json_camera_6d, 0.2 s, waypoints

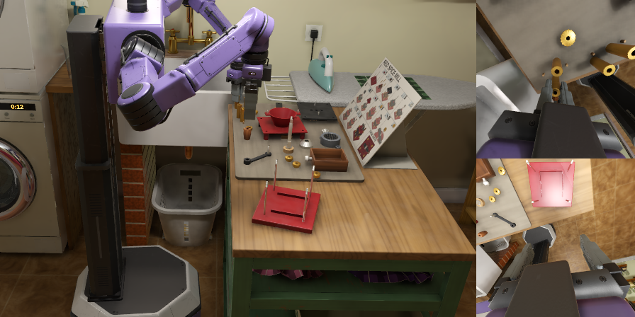R 34 -135 1384, -4 88 48, -8 47 -88, 94. L -4 -242 2102, -5 88 48, -54 38 -75, 17. Base. Camera 851, 4 -88 -48
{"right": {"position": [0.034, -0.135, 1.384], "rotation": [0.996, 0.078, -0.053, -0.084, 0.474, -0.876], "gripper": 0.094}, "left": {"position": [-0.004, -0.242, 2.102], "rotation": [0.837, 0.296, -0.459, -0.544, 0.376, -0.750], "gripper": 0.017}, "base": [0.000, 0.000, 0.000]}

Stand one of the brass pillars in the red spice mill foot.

{"right": {"position": [0.034, -0.135, 1.384], "rotation": [0.996, 0.078, -0.053, -0.084, 0.474, -0.876], "gripper": 0.094}, "left": {"position": [-0.004, -0.251, 2.096], "rotation": [0.838, 0.296, -0.459, -0.544, 0.376, -0.750], "gripper": 0.000}, "base": [0.000, 0.000, 0.000]}
